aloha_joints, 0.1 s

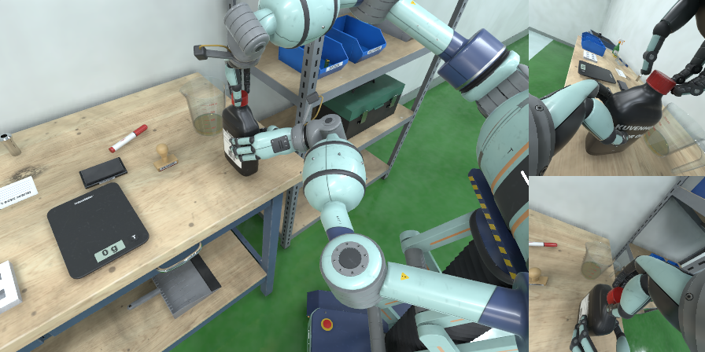R joints 117 28 -111 80 81 -105 118, 625 -252 224, 0 -1 -100, 28 -96 1, 36, tips 14 21 124, 22 70 125, 5 76 126, -13 69 122. L joints 70 -11 -85 80 1 -87 155, 596 -237 116, 61 -63 -49, -71 -70 1, 59, tips 14 -14 124, 22 -88 125, 5 -88 126, -13 -87 122. Torso joints 408. Camera 492 379 642, 6 -68 -73, -99 -12 3
[1.217, -0.198, -1.481, 1.399, 0.025, -1.522, 2.704, 0.61, 0.014, -0.014, 0.124, 0.022, -0.088, 0.125, 0.005, -0.088, 0.126, -0.013, -0.087, 0.122, 2.035, 0.494, -1.934, 1.404, 1.413, -1.841, 2.052, 0.38, 0.014, 0.021, 0.124, 0.022, 0.070, 0.125, 0.005, 0.076, 0.126, -0.013, 0.069, 0.122, 0.408]

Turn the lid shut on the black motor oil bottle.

[1.217, -0.192, -1.479, 1.418, 0.025, -1.534, 2.702, 0.83, 0.015, 0.001, 0.124, 0.021, -0.098, 0.125, 0.004, -0.098, 0.126, -0.013, -0.097, 0.122, 2.037, 0.493, -1.932, 1.400, 1.414, -1.843, 2.048, 0.59, 0.015, 0.011, 0.124, 0.021, 0.087, 0.124, 0.004, 0.086, 0.125, -0.012, 0.082, 0.122, 0.408]
